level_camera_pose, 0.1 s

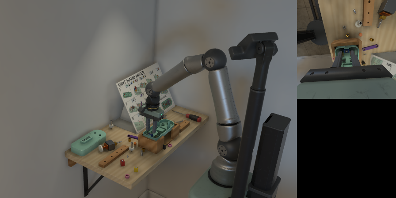R 52 967 1603, 0 100 0, -83 0 56, 27. Base. Camera 1080, 2 44 90, 100 -4 0
R513742651500600500417500556027 B500500500

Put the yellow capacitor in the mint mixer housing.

R512733647500600500414500552027
